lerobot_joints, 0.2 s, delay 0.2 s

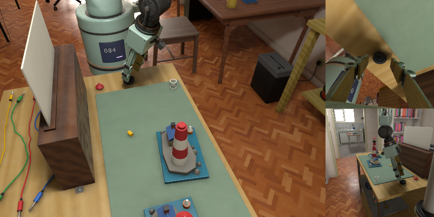R joints -17 38 143 -29 21 1, 394 52 69, -27 -26 -93, 71 -71 0, 72. Torso joints 154. Camera 1282 -59 696, -69 20 -69, 27 96 0
{"j1.pos": -17.3, "j2.pos": 38.5, "j3.pos": 142.6, "j4.pos": -28.7, "j5.pos": 21.1, "j6.pos": 1.0, "grip.pos": 41, "t1.pos": 154.3}

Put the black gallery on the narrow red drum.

{"j1.pos": -16.7, "j2.pos": 41.5, "j3.pos": 143.6, "j4.pos": -35.3, "j5.pos": 17.7, "j6.pos": 7.4, "grip.pos": 41, "t1.pos": 154.2}
